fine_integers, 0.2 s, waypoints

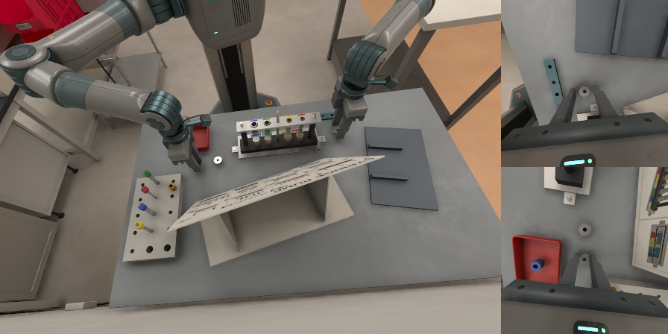R 579 -278 19, 0 0 -100, 97 -25 0, 26. L 629 195 19, 0 0 -100, 97 -25 0, 44. Camera 992 -161 659, -47 6 -88, 32 94 -10
57908,-27780,1907,-24834,-19226,-6,2627,62878,19521,1906,-24815,-19256,-13,4359

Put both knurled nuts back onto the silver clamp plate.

57911,-27777,1904,-24830,-19221,-7,0,62878,19515,1894,-24813,-19257,-7,0
